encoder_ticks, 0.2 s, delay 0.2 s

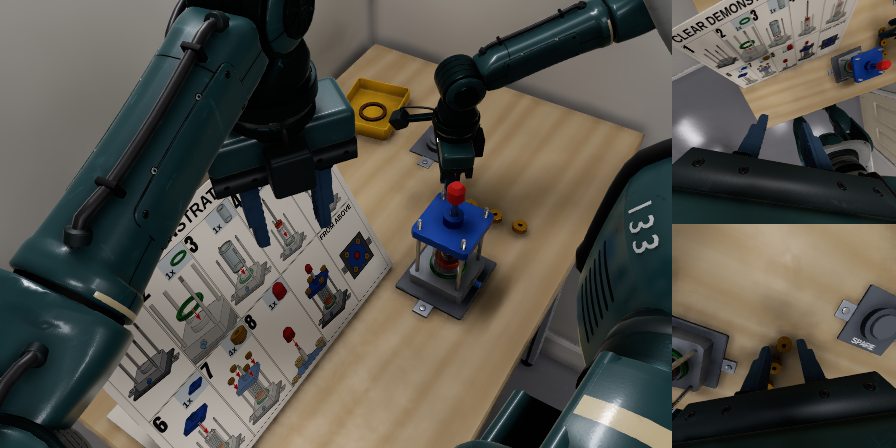R joints 71 51 -96 97 75 -70 8, 448 -258 34, 0 1 -100, 65 -76 0, 36. L joints 111 43 -80 114 114 -105 45, 365 153 388, 1 -1 -100, -50 -87 0, 44. Torso joints 494. Base. Camera 88 381 794, 46 -47 -76, -76 -64 -6
2853,2630,950,3146,2900,1252,2145,36,3316,2540,1133,3340,3350,857,2561,44,494,0,0,2048

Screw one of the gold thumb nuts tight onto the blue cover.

2833,2619,947,3125,2886,1273,2141,36,3317,2540,1133,3340,3350,857,2562,44,494,0,0,2048
